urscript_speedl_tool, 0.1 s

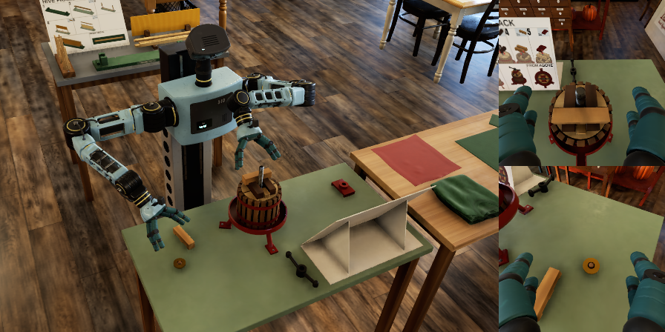R -199 1178 1111, 66 65 -38, -50 0 -87, 112, tips 19 -70 129, 19 70 129, -19 70 129, -19 -70 129. L 79 991 1286, 34 63 -70, -90 0 -43, 112, tips 19 72 128, 19 -71 128, -19 -71 128, -19 71 128. Base. Camera 2046, 3 62 78, 100 -5 0

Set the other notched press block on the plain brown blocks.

speedl(in_tool([0.000, 0.000, 0.000, 0.00, 0.00, 0.00]), a=5) # right
rq_move(0) # right
set_thumb([0.000, 0.000, 0.000]) # right
set_index([0.000, 0.000, 0.000]) # right
set_middle([0.000, 0.000, 0.000]) # right
set_ring([0.000, 0.000, 0.000]) # right
speedl(in_tool([0.045, 0.034, 0.019, -0.54, 0.00, 0.45]), a=5) # left
rq_move(0) # left
set_thumb([0.000, 0.000, 0.000]) # left
set_index([0.000, 0.000, 0.000]) # left
set_middle([0.000, 0.000, 0.000]) # left
set_ring([0.000, 0.000, 0.000]) # left
set_base([0.000, 0.000, 0.00])
